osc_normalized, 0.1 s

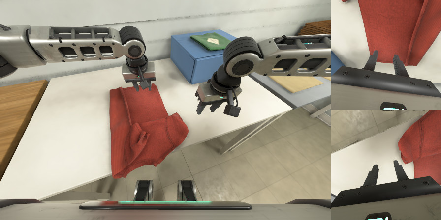R 370 -150 896, 13 3 -99, -21 98 0, 43. L 496 97 894, 26 4 -96, -11 99 1, 43. Base. Head 0 52. Camera 116 0 1215, 62 0 -78, 0 -100 0

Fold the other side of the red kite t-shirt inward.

[-0.019, 0.028, -0.022, 0.000, 0.012, -0.042, 0.21, 0.066, -0.014, -0.025, 0.000, -0.024, 0.023, 0.22, 0.000, 0.000, 0.000, 0.000, 0.000]
